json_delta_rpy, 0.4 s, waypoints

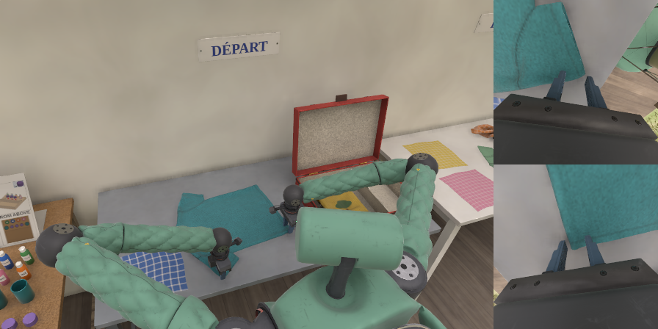R 610 -239 27, 5 0 -100, 100 1 5, 35. L 514 121 28, 5 0 -100, -100 -2 -5, 38. Base. Camera -237 365 1192, 71 -33 -62, -41 -91 1

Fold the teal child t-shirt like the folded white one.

{"right": {"position": {"x": -0.6, "y": 0.2, "z": -16.5}, "rotation": {"roll": 0.0, "pitch": -0.1, "yaw": 0.1}}, "left": {"position": {"x": -0.8, "y": 0.5, "z": -16.4}, "rotation": {"roll": 0.0, "pitch": -0.1, "yaw": 0.0}}, "base": {"forward": 0.0, "left": 0.2, "turn_left": 0.0}}
